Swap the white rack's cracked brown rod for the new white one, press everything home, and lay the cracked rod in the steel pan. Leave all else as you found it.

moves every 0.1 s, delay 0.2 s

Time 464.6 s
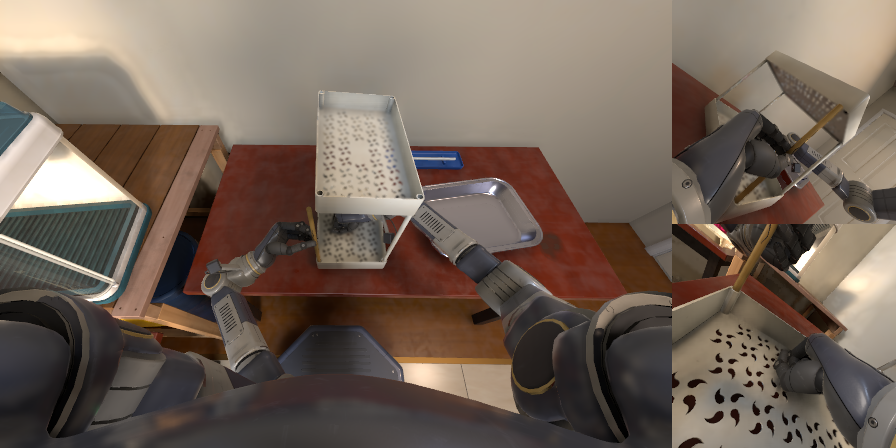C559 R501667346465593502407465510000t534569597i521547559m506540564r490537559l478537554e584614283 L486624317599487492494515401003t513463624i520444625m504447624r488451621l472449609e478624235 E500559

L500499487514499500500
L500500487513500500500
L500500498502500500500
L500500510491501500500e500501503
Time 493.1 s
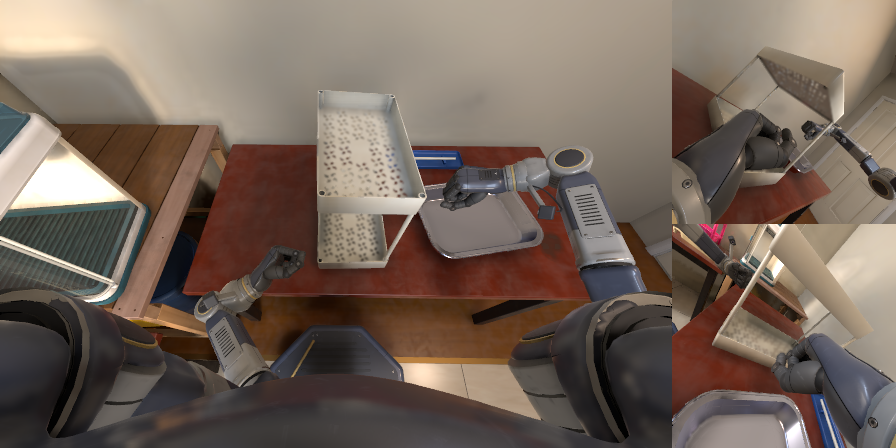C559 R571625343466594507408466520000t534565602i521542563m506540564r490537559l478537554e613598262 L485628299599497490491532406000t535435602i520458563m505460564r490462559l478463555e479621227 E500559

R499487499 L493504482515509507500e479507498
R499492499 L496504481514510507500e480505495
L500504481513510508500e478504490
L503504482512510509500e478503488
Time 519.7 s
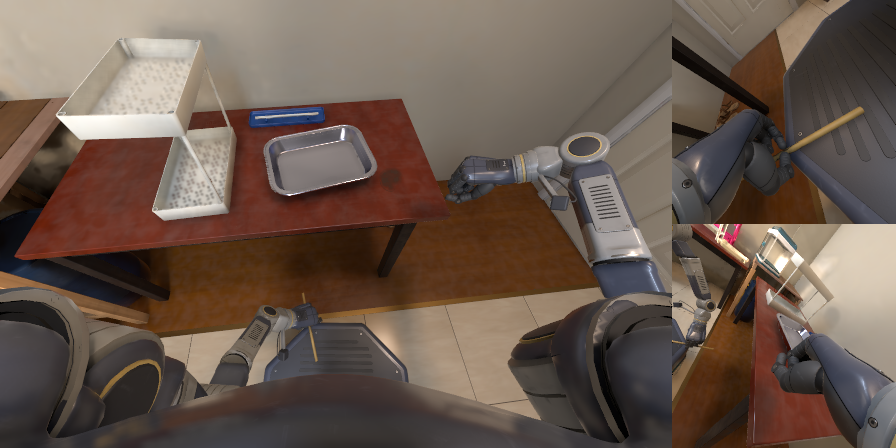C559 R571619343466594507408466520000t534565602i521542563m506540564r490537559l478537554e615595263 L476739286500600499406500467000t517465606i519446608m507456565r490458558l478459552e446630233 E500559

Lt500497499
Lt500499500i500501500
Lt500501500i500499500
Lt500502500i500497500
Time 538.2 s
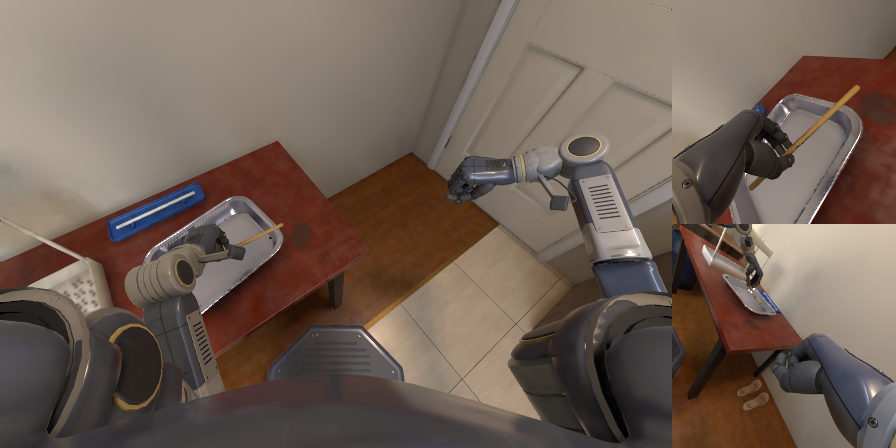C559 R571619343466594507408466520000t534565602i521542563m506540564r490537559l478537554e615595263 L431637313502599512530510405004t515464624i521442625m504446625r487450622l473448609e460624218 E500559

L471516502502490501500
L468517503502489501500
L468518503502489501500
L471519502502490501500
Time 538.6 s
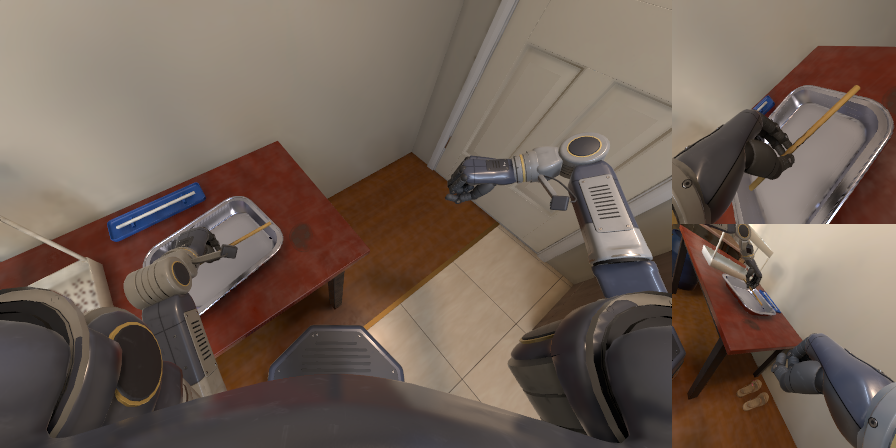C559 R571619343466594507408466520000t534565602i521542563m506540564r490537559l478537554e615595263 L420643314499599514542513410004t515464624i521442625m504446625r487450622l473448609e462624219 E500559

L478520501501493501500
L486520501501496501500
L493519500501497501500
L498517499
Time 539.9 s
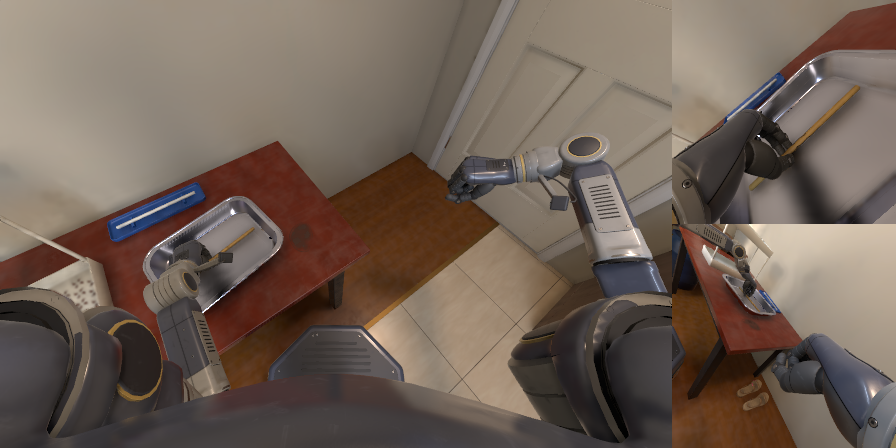C559 R571619343466594507408466520000t534565602i521542563m506540564r490537559l478537554e615595263 L409660316496599515552515416005t515464624i521442625m504445625r487449622l473448609e463624219 E500559

L500481499t500503500i500496500m500495500r500495500l500495500
L499470500t500507500i500493500m500490500r500488500l500492500
L495460503500501500500t500511500i500489500m500487500r500483500l499487501
L490456508m500489500r501488499l500485501
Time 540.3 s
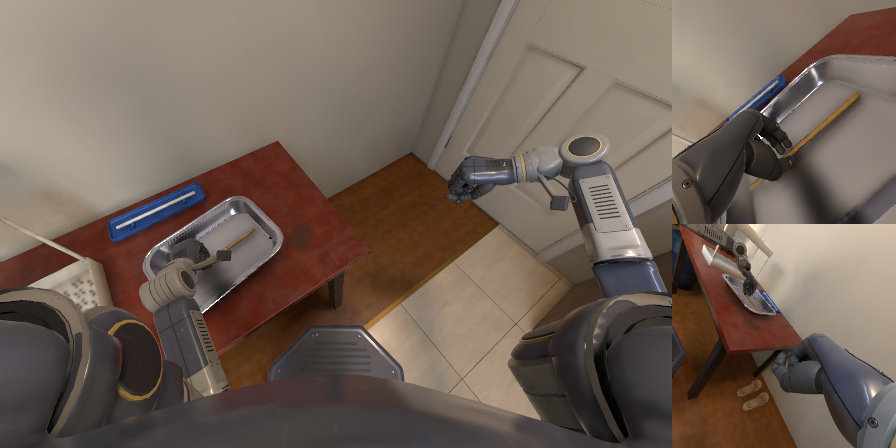C559 R571619343466594507408466520000t534565602i521542563m506540564r490537559l478537554e615595263 L410654316496599516552516416013t515468624i521438626m504442625r487446622l473444609e462625220 E500559

L478466518499502499500i500495500r501491500l500490500
L467481528498503499500l500494500
L461492534499504499500r500497500
L459498535499504499500
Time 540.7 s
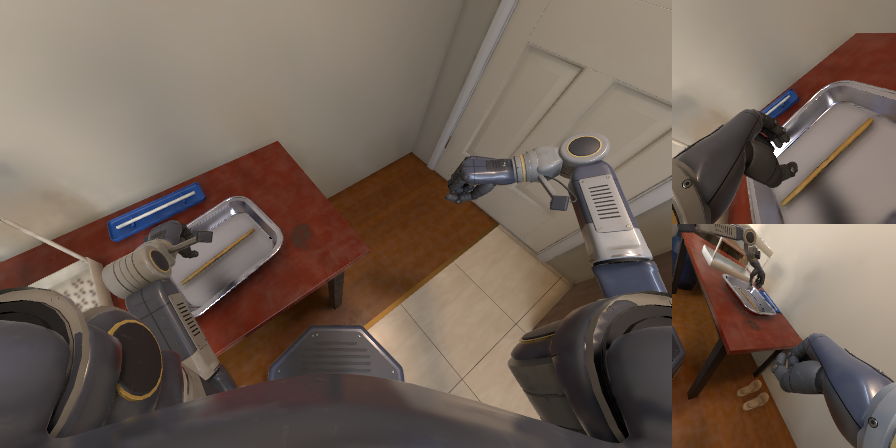C559 R571619343466594507408466520000t534565602i521542563m506540564r490537559l478537554e615595263 L403638322496599515550515415033t515477624i521429625m504429625r488430622l473428609e453630240 E500559

L459499535499503499500
L459499535499503499500
L460499535499503499500
L459499535500503500500
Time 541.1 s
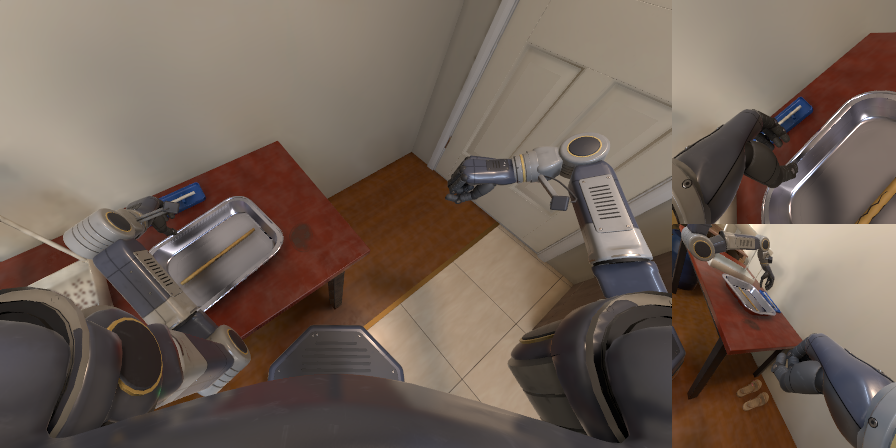C559 R571619342467594507408466520000t534565602i521542563m506540564r490537559l478537554e615595262 L385637337499599513546512412034t515478624i521429625m504429625r488428622l472427610e439628262 E500559

L459499535500503500500
L460501534500503500500
L464509532500503500500
L470518527500503500500
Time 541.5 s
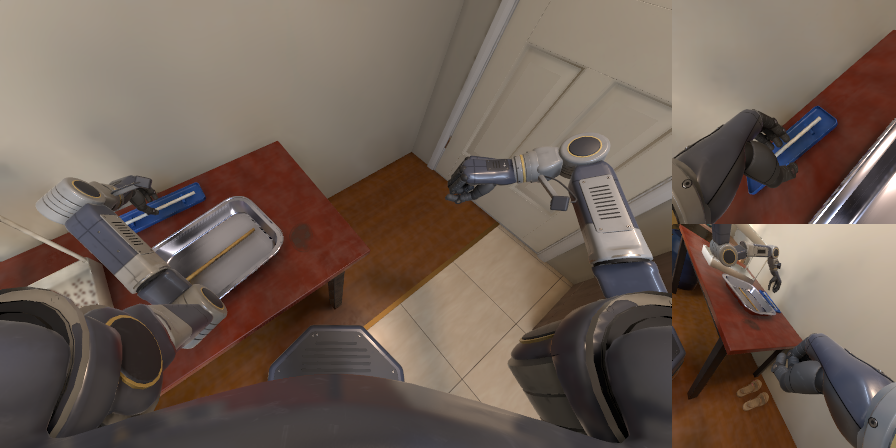C559 R572619342467594507408466520000t534565602i521542563m506540564r490537559l478537554e615595262 L368637353502599511541509409034t515478624i521429625m504429625r488428621l472427610e426620278 E500559

L482523515
L494523504500500501500
L499515499
L500505498
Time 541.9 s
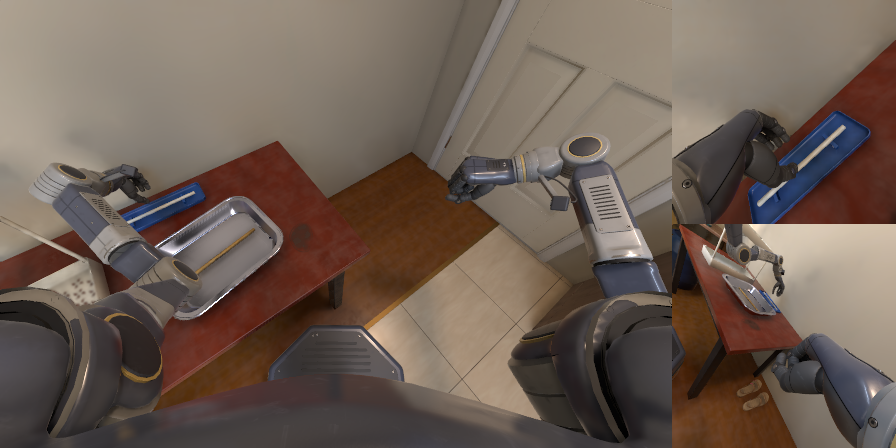C559 R572619342467594507408466520000t534565602i521542563m506540564r490537559l478537554e615595262 L358644362503599510538508408034t515478624i521429625m504429625r488428621l472427610e420614283 E500559

hold
hold
hold
L501511499t500495500i500505500m500505500r500505500l500505500
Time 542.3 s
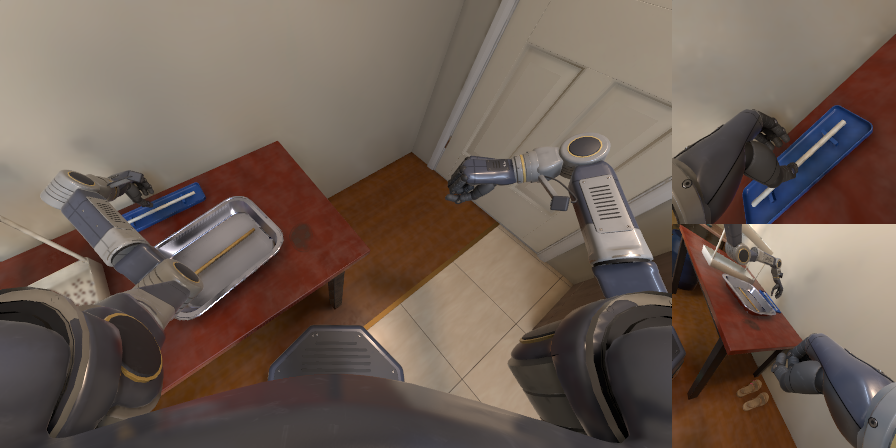C559 R572619342467594507408466520000t534565602i521542563m506540564r490537559l478537554e615595262 L357647362502599510538508408034t515478624i521429625m504429625r488428621l472427610e420615282 E500559

L501520498
L501522497t500498500i500502500m500502500
L500518498t500495499i500503499m500501499
L500516499t500498500i500501500m500501500
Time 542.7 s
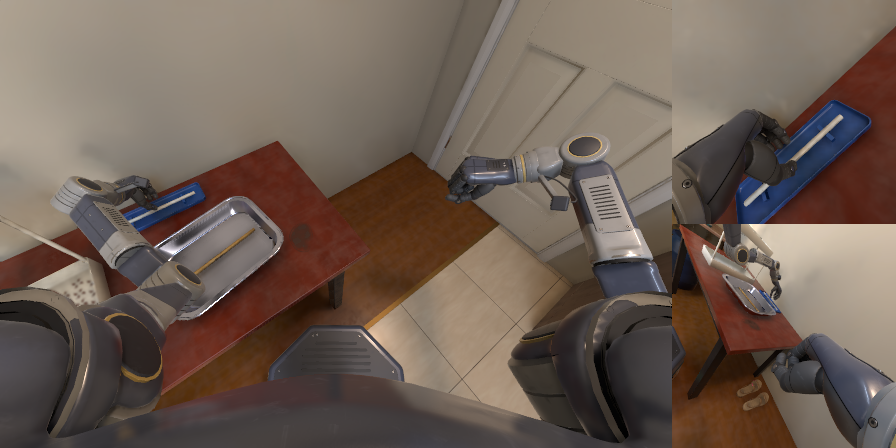C559 R572619342467594507408466520000t534565602i521542563m506540564r490537559l478537554e615595262 L358654361503599510538508408026t515474624i521433626m504433625r488433621l472431610e421616281 E500559

L500514499t500495499i500504499m500503499
L500508499t501489497i500506498m500504499
Lt500501500i500499500m500500501
Li500497501m500499501
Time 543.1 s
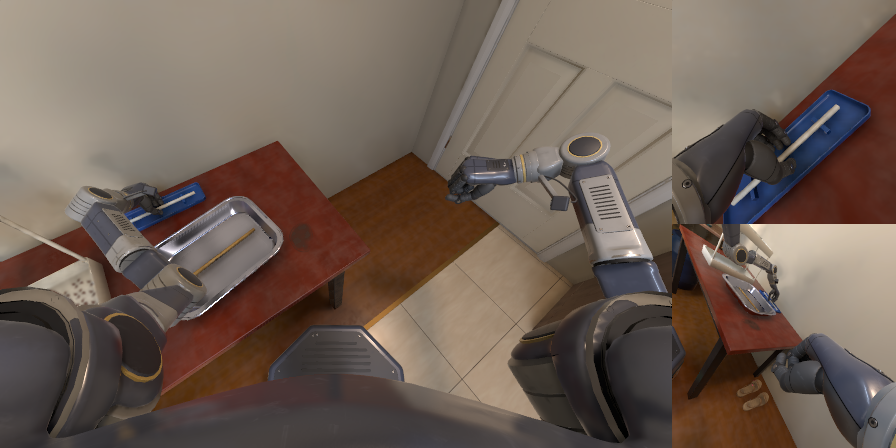C559 R572619342467594507408466520000t534565602i521542563m506540564r490537559l478537554e615595262 L358660361503599510538508408016t516468623i521437624m504436624r488433621l472431610e422617280 E500559

Lt499507502
hold
hold
hold
hold
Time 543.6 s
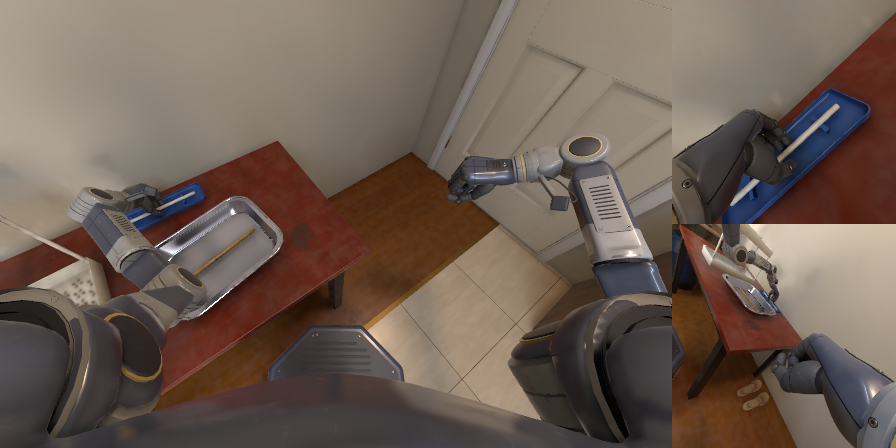C559 R572619342467594507408466520000t534565602i521542563m506540564r490537559l478537554e615595262 L358660361502599510538508408023t515472624i521434625m504435625r488433621l472431610e422617280 E500559

L500498499
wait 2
L500500499
Lt500495500i500504500m500505500r500505500l500506500
L499500499
Lt500495500i500505500m500506500r500505500l501506500
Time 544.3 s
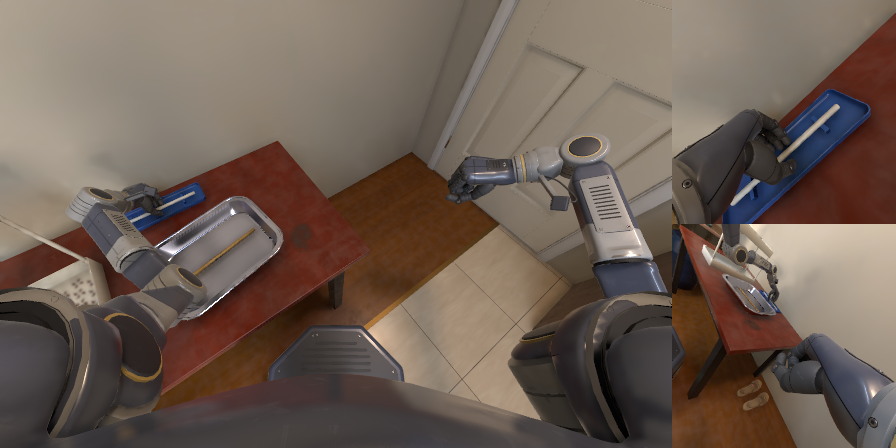C559 R572619342467594507408466520000t534565602i521542563m506540564r490537559l478537554e615595262 L358659361502599510538508408021t515471624i521435625m504436626r488434622l472433610e422617280 E500559

Lt500496500i500505500m500506500r500505500l501506500
Lt500496500i500505500m500506500r500505500l500506500
Lt500496500i500505500m500506500r500505500l500506500
Lt500499500i500501500m500506500r500505500l500506500
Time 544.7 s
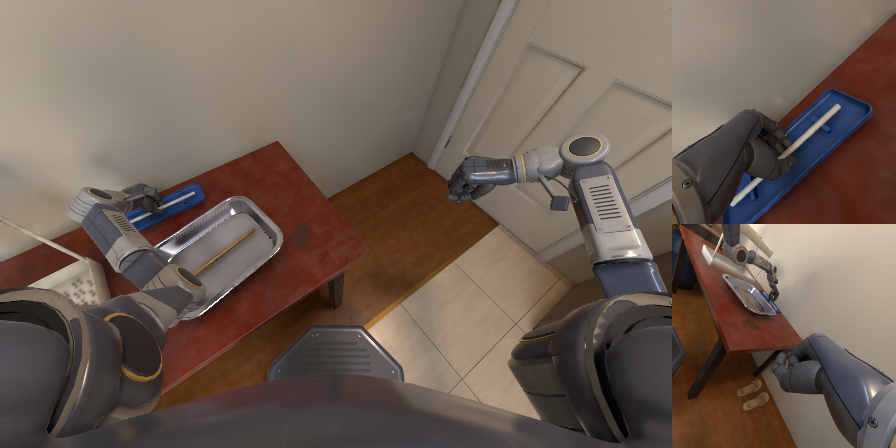C559 R572619342467594507408466520000t534565602i521542563m506540564r490537559l478537554e615595262 L357659361502599510538508408009t515466624i521441626m504444626r488441622l472441610e421617280 E500559

Lt500495499i500503499m500501499r500506500
Lt501488496i500506498m500502498
Lt502481493i499509497m500503497
Lt502482493i499510496m500505497
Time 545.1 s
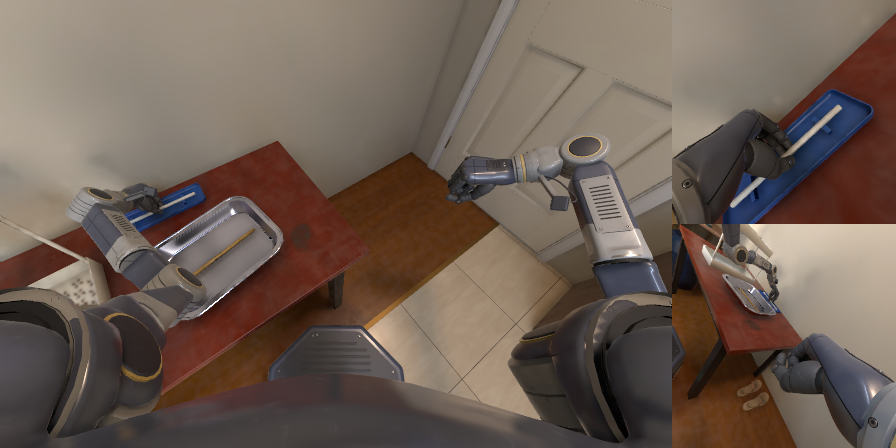C559 R572619342467594507408466520000t534565602i521542563m506540564r490537559l478537554e615595262 L357659361502599510538508408006t515465625i521442626m504445626r488448622l472447610e421617280 E500559

Lt501482494i499512496m500507497r500502500l500501500
Lt501483494r500503499
Lm501507497
Lr500503498
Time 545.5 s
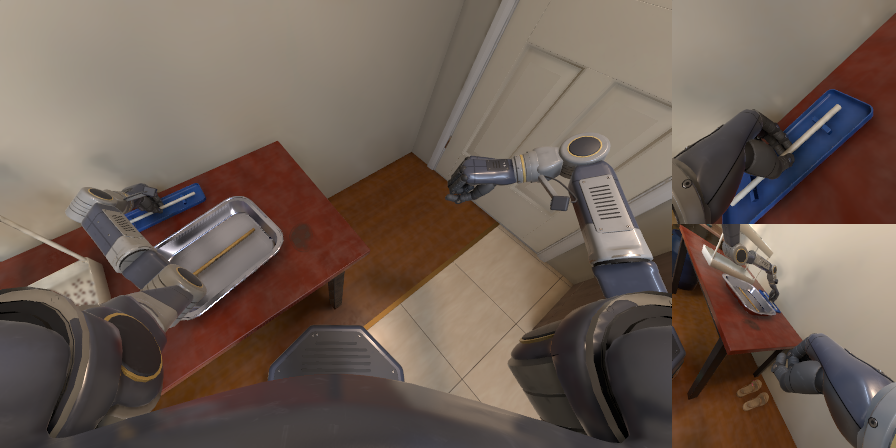C559 R572619342467594507408466520000t534565602i521542563m506540564r490537559l478537554e615595262 L357659361502599510538508408004t516463624i521442626m503445626r487449622l472448610e421617280 E500559

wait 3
Lt500491497i500506498m500503498r500501500
Lt499500500i500501500m500501500r500500501
Lt500501500i500498500m500498500r500498500l500498500
Lt500502500i500497500m500497500r500497500l500497500
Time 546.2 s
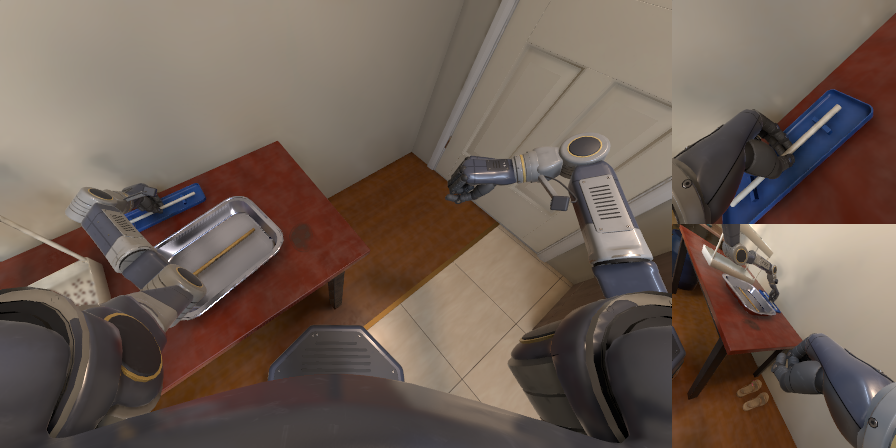C559 R572619342467594507408466520000t534565602i521542563m506540564r490537559l478537554e615595262 L357659361502599510538508408006t515464624i521442626m504445626r487449622l472448610e421617280 E500559

Lt500503500i500496500m500496500r500496499l500495500
Lt500505500i500495500m500493500r500492500l500492500
Lt500503500i500498500r500492500l500489500
Lr500492500
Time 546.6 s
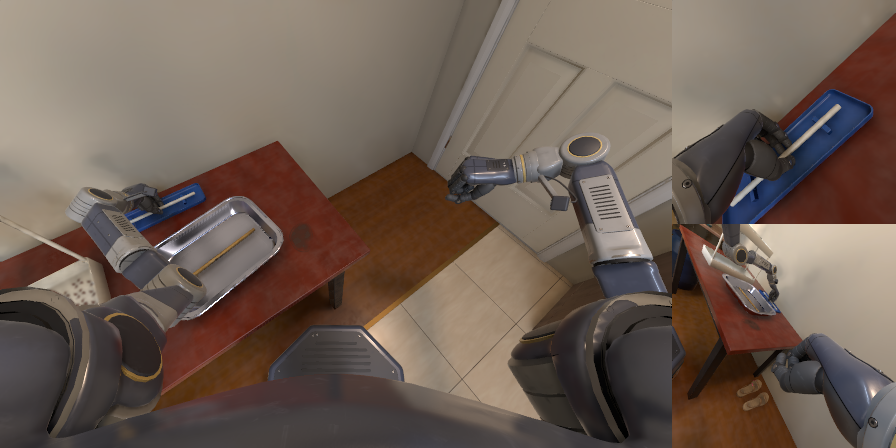C559 R572619342467594507408466520000t534565602i521542563m506540564r490537559l478537554e615595262 L357659361502599510538508408014t515468625i521437626m504440626r487444621l472443610e421617280 E500559

Lm500499500
hold
hold
L500500500
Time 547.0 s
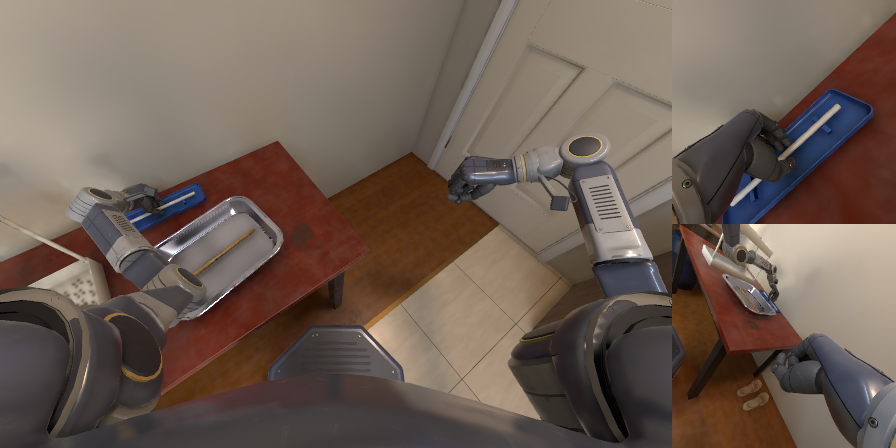C559 R572619342467594507408466520000t534565602i521542563m506540564r490537559l478537554e615595262 L357660361502599510538508408018t516470624i521437626m504437626r487436621l472434610e421617280 E500559

hold
hold
L500500499
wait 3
Lt499495500i500506500m500505500r501503500l500505500
Lt499494500i500507500m500506500r501504500l500506500
Li500507499m500506499l500506500
Lt500497500m500506499r500504500l500507499
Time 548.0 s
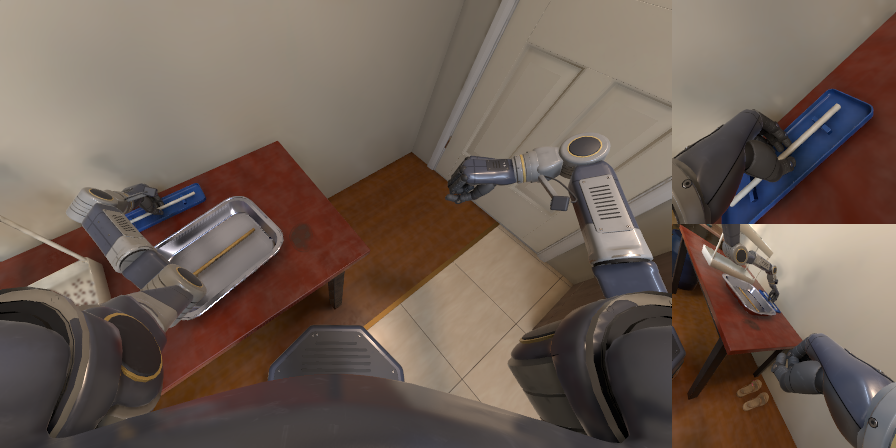C559 R572619342467594507408466520000t534565602i521542563m506540564r490537559l478537554e615595262 L357660361502599510538508408010t515466625i521441626m504440626r488439621l472438610e421617280 E500559

Lt500500499i500502499m500506500r500504500l500506500
Lr500504500l501505500
Lt500495499i500504499m500500499r500507500l501504500
Lt501486496i500506498m500500498r500506500
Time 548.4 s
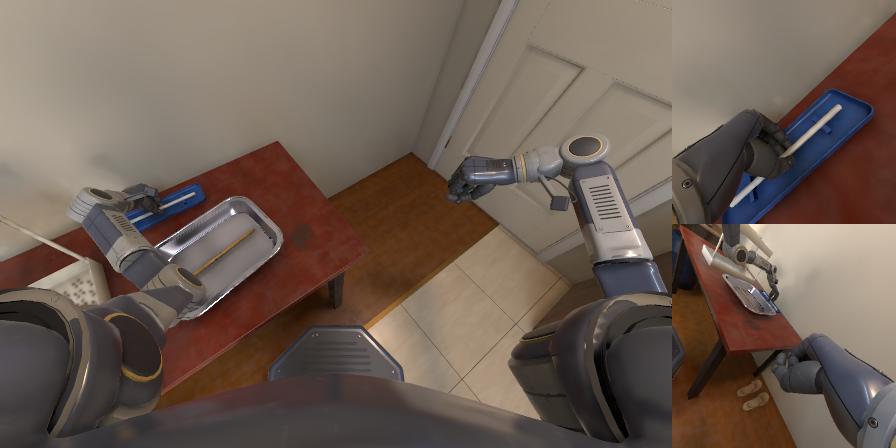C559 R572619342467594507408466520000t534565602i521542563m506540564r490537559l478537554e615595262 L357660361502599510538508408007t515467625i521442626m504446626r488444621l472445610e421617280 E500559

Lt502480494i499510497m500502498
Lt502480493i499511496m500505498
Li499512496r500502499
Li500513495r500503499
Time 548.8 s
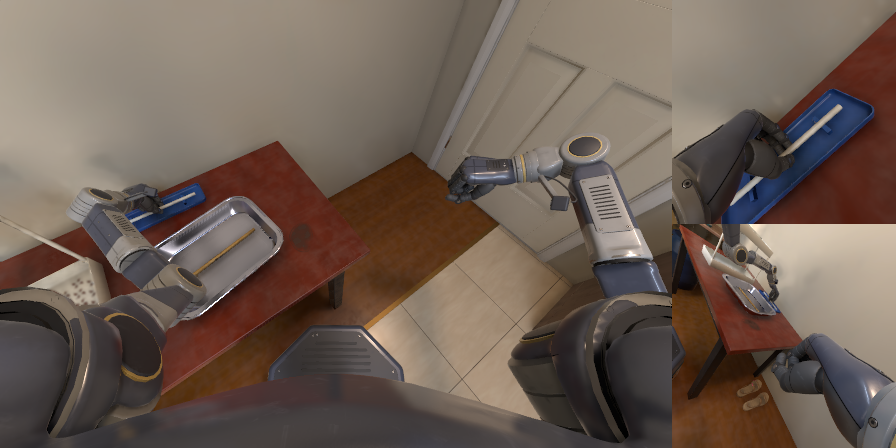C559 R572619342467594507408466520000t534565602i521542563m506540564r490537559l478537554e615595262 L357660361502599510538508408004t515463624i521442626m504445625r488448622l473448609e421617280 E500559

hold
Lt501482493
hold
hold
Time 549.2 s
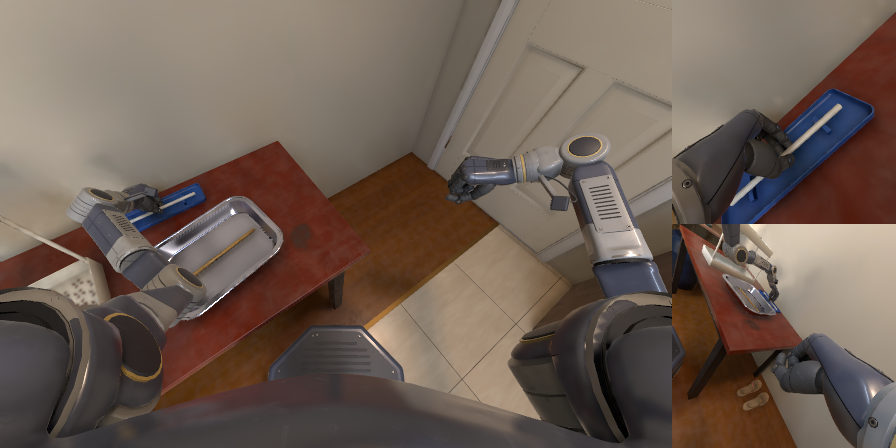C559 R572619342467594507408466520000t534565602i521542563m506540564r490537559l478537554e615595262 L357660361502599510538508408004t516464624i522443626m503446625r487449622l473448609e421617280 E500559

L500491500
L501483499
L504476498
L507472495
L513466492
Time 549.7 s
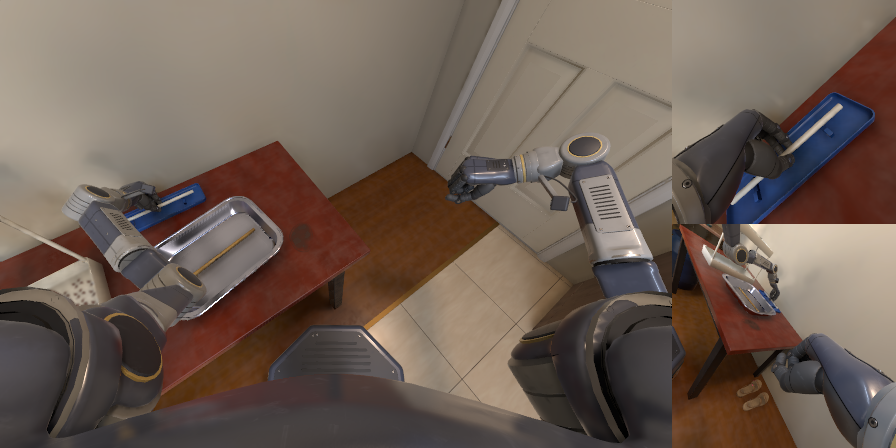C559 R572619342467594507408466520000t534565602i521542563m506540564r490537559l478537554e615595262 L358655361502599510538509408004t516464624i522443626m503446625r487449622l473448609e422617281 E500559

L519463489
L521463488t500482494i498511496r501503498
L520466488
L516473491
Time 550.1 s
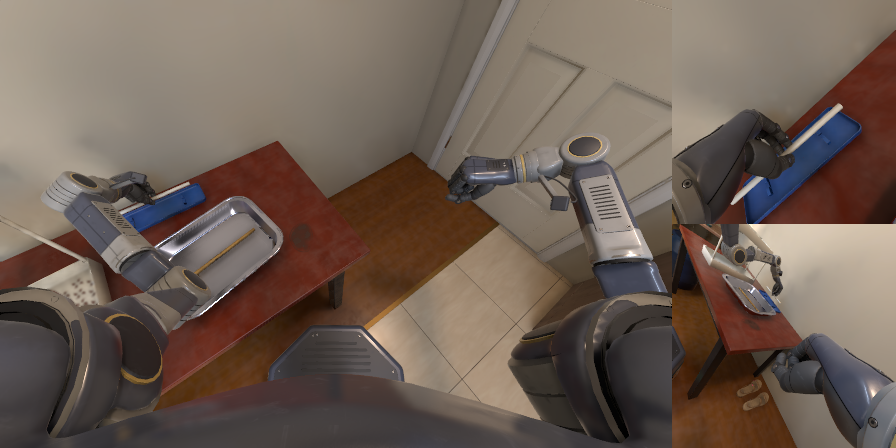C559 R572619342467594507408466520000t534565602i521542563m506540564r490537559l478537554e615595262 L364640358502599510538509408004t516464624i522443626m503446625r487449622l473448609e425619279 E500559

L511481494
L506490496t500482493i500512495r500501500
hold
hold
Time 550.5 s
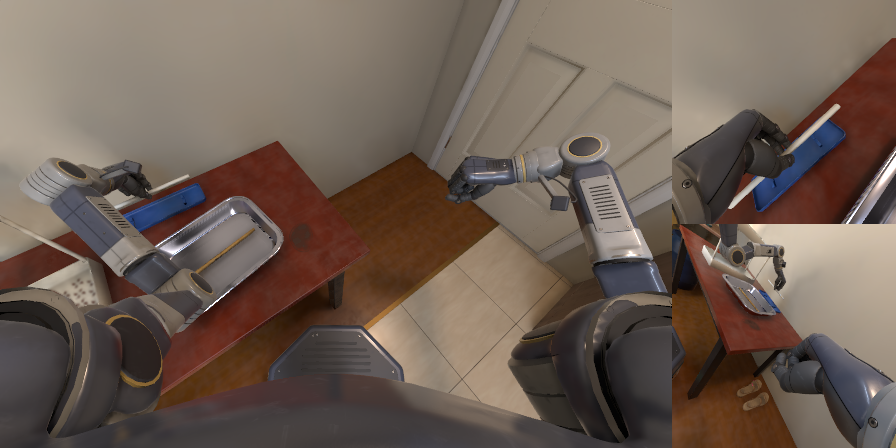C559 R571619342467594507408466520000t534565602i521542563m506540564r490537559l478537554e615595262 L370630354502599510538509408004t515464625i520443626m503446625r488450621l473448609e426619279 E500559

hold
Lt502482494r501503499
Li500507498
hold
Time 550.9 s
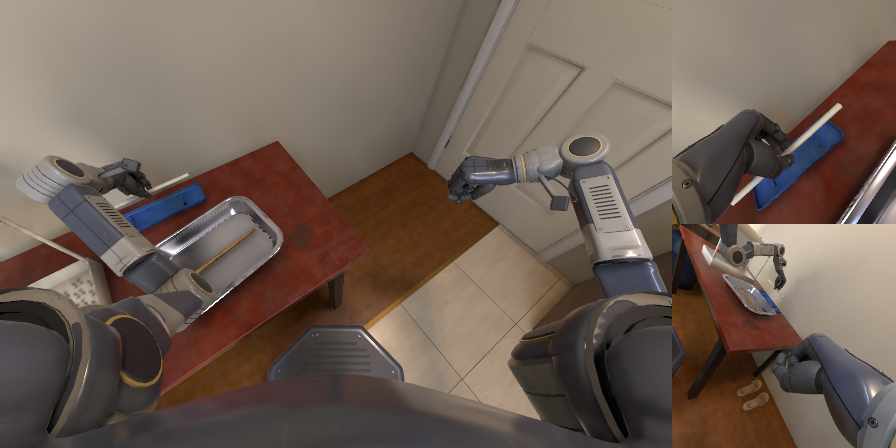C559 R572619342467594507408466520000t534565602i521542563m506540564r490537559l478537554e615595262 L370630354502599510538508408004t515464624i521443625m503446625r488449621l473448609e426619279 E500559

Lt501482493i500508497r500502499
Lt500483494i499510497
Lt499483494
hold
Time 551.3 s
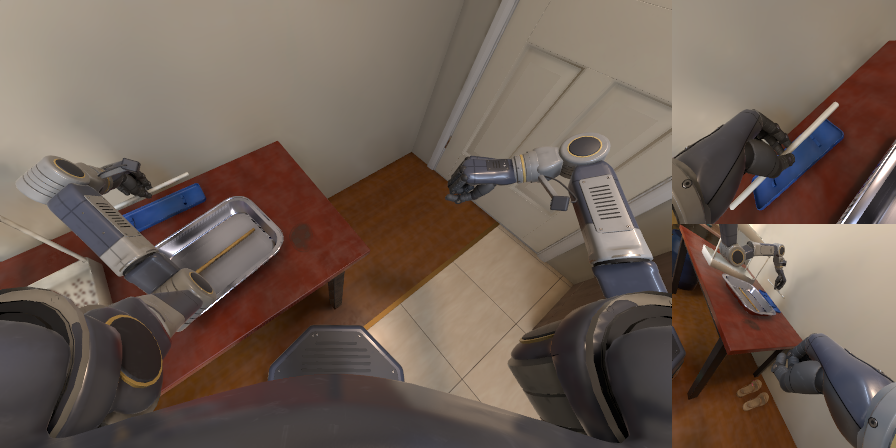C559 R572619342467594507408466520000t534565602i521542563m506540564r490537559l478537554e615595262 L370630354502599510538508408004t516463624i521442626m503446625r488450621l473448609e426619279 E500559

hold
hold
hold
Le503499503
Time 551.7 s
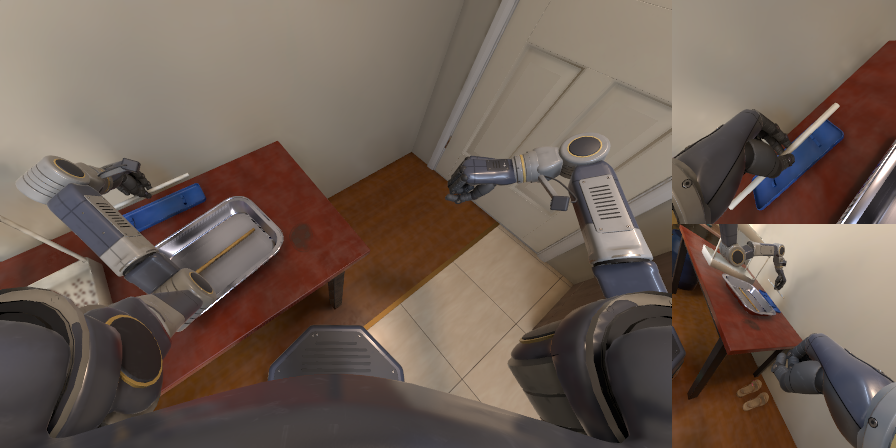C559 R571619342467594507408466520000t534565602i521542563m506540564r490537559l478537554e615595262 L370630354502599510538508408004t515463625i521442626m503446625r488450621l473448609e426619279 E500559

Le506498507
L501499499
L509498494501501496500
L519497488501502492500
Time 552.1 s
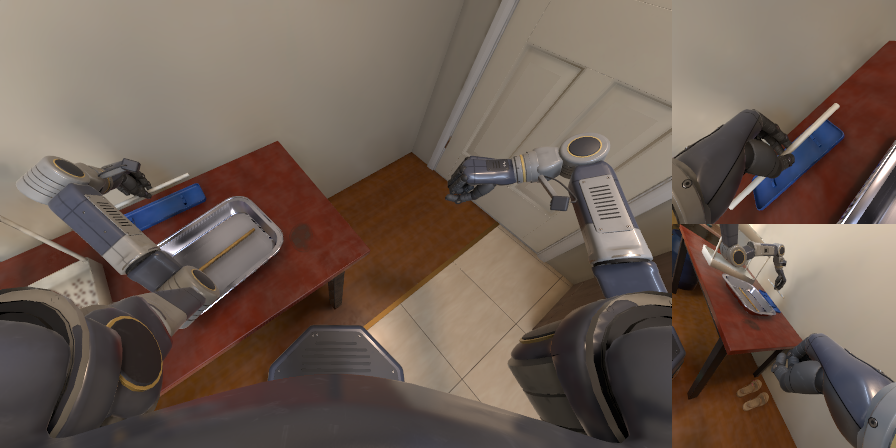C559 R572619342467594507408466520000t534565602i521542563m506540564r490537559l478537554e615595262 L370630354502599510538508408004t515463625i521442626m503446625r488450621l473448609e427619281 E500559

L529496482501503488500
L536494478501504485500
L540494475502505484500
L541494474502505483500
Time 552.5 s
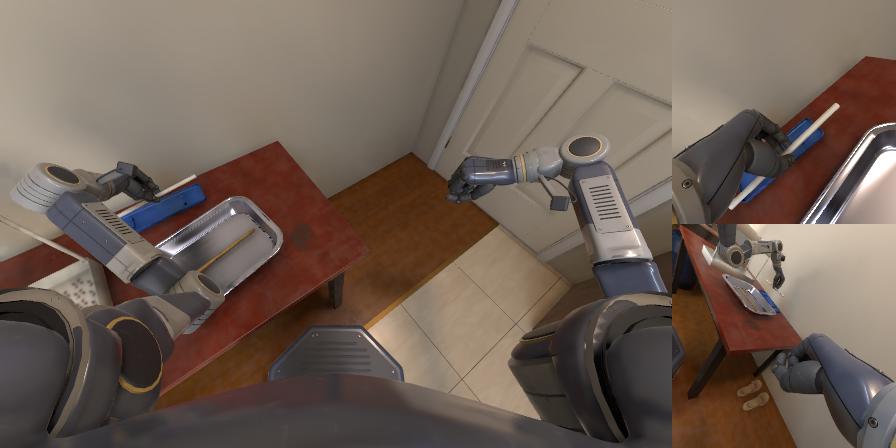C559 R571619342467594507408466520000t534565602i521542563m506540564r490537559l478537554e615595262 L383628347519597512535504406004t515463625i521442626m503446625r488450621l473448609e431621277 E500559

L542495474501505482500
L542495475501506482500
L542495475502506482500
L542495475502505482500
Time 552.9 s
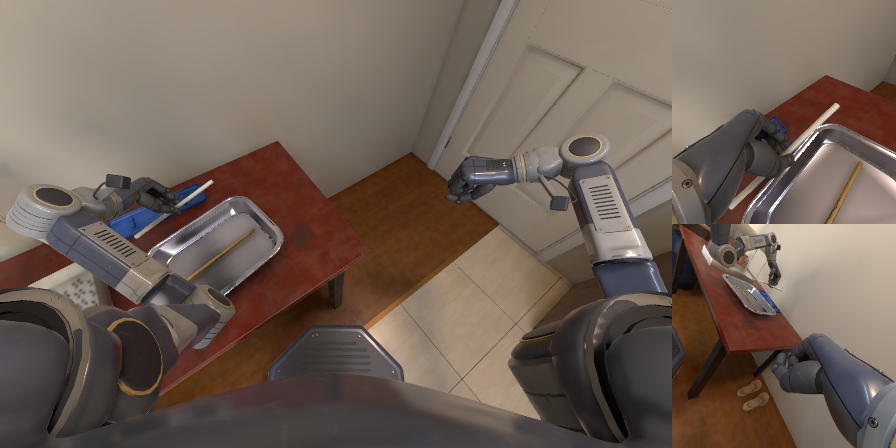C559 R571619342466594507408466520000t534565602i521542563m506540564r490537559l478537554e615595262 L402626337543589512528499404004t515463625i521442626m503446625r488450621l473448609e436625271 E500559

L542495475502505482500
L542495475502506482500
L542495474501506482500
L542496475501505482500
